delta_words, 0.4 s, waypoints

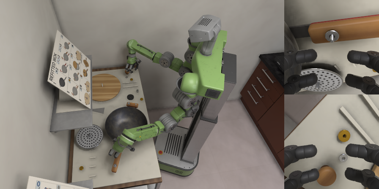R -57 1243 1268, 0 98 -19, -55 -16 -82, 34, tips 18 -25 131, 18 25 130, -18 25 131, -18 -25 130. L -142 1208 528, -37 92 14, -35 0 -94, 37, tips 18 27 130, 18 -26 131, -18 -27 131, -18 27 131. Base. Camera 1327, 2 78 63, 100 -2 0

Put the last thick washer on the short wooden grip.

R left 27 down 9 near 18 tipnear 6 cw 29 tipright 7 close 1t500500500i500500500m500500499r500500500 L right 0t500501500i500500500m500500500r500499501 B500500500
